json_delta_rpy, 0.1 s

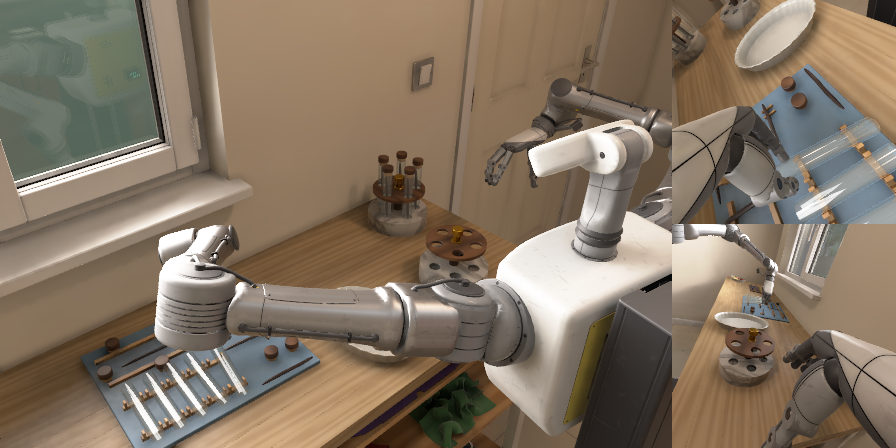R 560 -366 1025, -25 28 -93, 35 92 18, 104, tips 9 -10 133, 25 112 135, 6 113 135, -11 113 131. L 529 486 904, -4 35 -94, -12 93 35, 11, tips 15 -31 134, 16 -69 135, 7 -47 70, -11 -45 62. Base. Camera -424 741 1799, 73 -42 -54, -51 -86 -1

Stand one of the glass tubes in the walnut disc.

{"left": {"position": {"x": -5.9, "y": 0.6, "z": 12.8}, "rotation": {"roll": -3.3, "pitch": -0.1, "yaw": -0.1}, "grip": 0.00}}
